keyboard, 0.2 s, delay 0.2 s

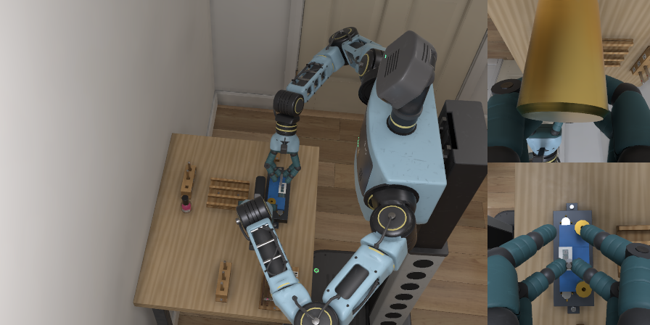R 114 1469 960, -6 83 -55, -99 0 12, 21, tips 19 -19 132, 19 18 131, -19 9 128, -19 -9 128. L 39 1404 798, 6 86 50, -99 0 11, 0, tips 19 3 128, 19 -6 128, -19 -17 131, -19 17 131. Base. Camera 1606, 0 82 57, 100 0 0

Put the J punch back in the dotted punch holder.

R> a38 w2
